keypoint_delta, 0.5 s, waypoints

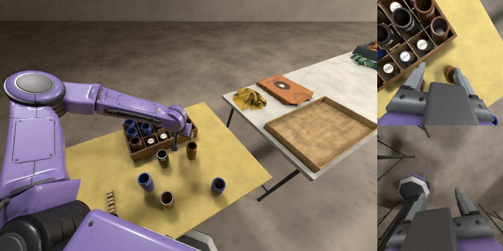R 595 483 2, 0 100 0, 92 0 -39, 72. L -28 549 423, 11 92 37, 95 1 -31, 72. Base. Head 18 49. Camera 702, 0 75 66, 100 0 0

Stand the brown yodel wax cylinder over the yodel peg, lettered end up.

R499500500502500500501499500 L542518469502497504502498504 B500500500
